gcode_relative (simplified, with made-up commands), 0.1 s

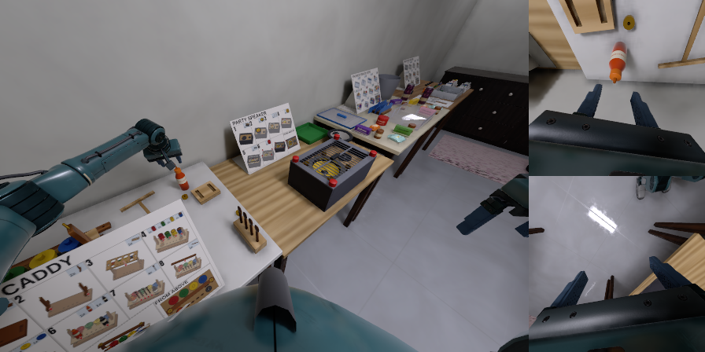R 325 -462 283, 0 0 -100, 0 100 0, 110. L 659 400 171, 44 21 -87, -43 90 0, 52. Base. Camera 113 3 606, 74 3 -67, 4 -100 0

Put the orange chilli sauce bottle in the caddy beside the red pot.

T2 G91 G1 X2.9 Y-1.3 Z-0.5
